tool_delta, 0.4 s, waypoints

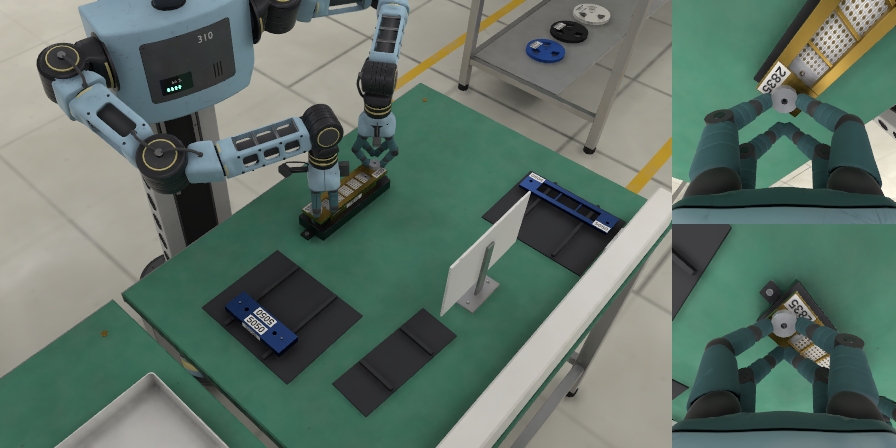R -23 1038 996, 1 100 0, -9 0 100, 19, tips 17 -17 130, 19 18 131, -19 4 130, -19 -5 130. L 94 1039 1157, 0 100 0, -100 0 6, 19, tips 19 18 129, 19 -17 131, -19 -4 131, -19 5 130. Base. Camera 1108, 0 74 67, 100 0 0

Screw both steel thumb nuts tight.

R500500500500500501486t501529484i500457469m500463465r500539465 L501496500500500528485t499472485i500544467m500541462r500461465 B500500500
